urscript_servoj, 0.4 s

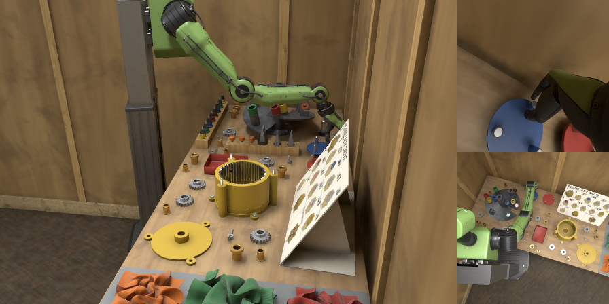R joints 36 11 56 -65 14, 646 -282 45, -16 2 -99, 93 -33 -15, 15, tips 15 26 124, 15 68 125, 6 43 72, -10 40 66. Torso joints 759. Base. Camera 126 -1816 782, 6 90 -44, 100 -8 -2
servoj([0.6340, 0.1853, 0.9713, -1.1431, 0.2512])
rq_move(215)
set_thumb([0.015, 0.026, 0.124])
set_index([0.015, 0.068, 0.125])
set_middle([0.006, 0.043, 0.072])
set_ring([-0.010, 0.040, 0.066])
set_torso([0.759])
set_base([0.000, 0.000, 0.0000])

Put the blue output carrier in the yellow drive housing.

servoj([0.7282, 0.1826, 0.8303, -1.1885, 0.2155])
rq_move(216)
set_middle([0.006, 0.043, 0.074])
set_base([0.000, 0.000, -0.0001])
